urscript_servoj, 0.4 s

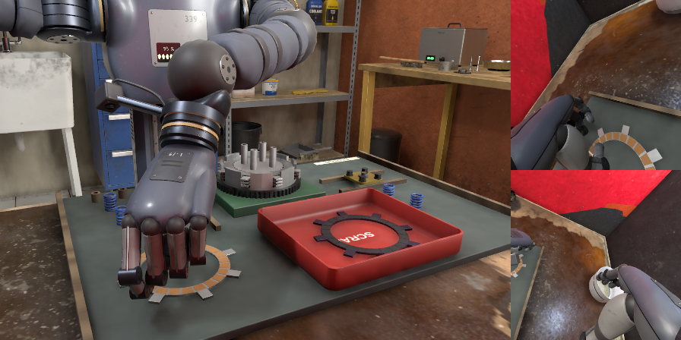R joints 107 70 -69 118 -103 106 -117, 461 -346 297, 0 0 -100, 92 -39 0, 96, tips 15 -12 123, 21 106 124, 4 106 125, -13 107 122, -28 104 102. L joints 84 -15 -94 34 77 -47 20, 681 -168 26, 1 -1 -100, -83 56 -1, 21, tips 16 -22 107, 17 -72 107, 6 -43 74, -9 -40 66, -21 -39 60. Torso joints 529. Camera 1060 -232 268, -87 38 -31, 40 92 2
servoj([1.8698, 1.2242, -1.2066, 2.0587, -1.7962, 1.8502, -2.0397]) # right
rq_move(0) # right
set_thumb([0.015, -0.012, 0.123]) # right
set_index([0.021, 0.106, 0.124]) # right
set_middle([0.004, 0.106, 0.125]) # right
set_ring([-0.013, 0.107, 0.122]) # right
set_little([-0.028, 0.104, 0.102]) # right
servoj([1.4645, -0.2571, -1.6476, 0.5864, 1.3438, -0.8277, 0.3490]) # left
rq_move(200) # left
set_thumb([0.016, -0.022, 0.107]) # left
set_index([0.017, -0.072, 0.107]) # left
set_middle([0.006, -0.043, 0.074]) # left
set_ring([-0.009, -0.040, 0.066]) # left
set_little([-0.021, -0.039, 0.060]) # left
set_torso([0.529])

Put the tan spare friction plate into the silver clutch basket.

servoj([1.4205, -0.2892, -1.6416, 0.5121, 1.3386, -0.7946, 0.3035]) # left
set_thumb([0.016, -0.023, 0.107]) # left
set_index([0.017, -0.072, 0.108]) # left
set_little([-0.021, -0.039, 0.059]) # left
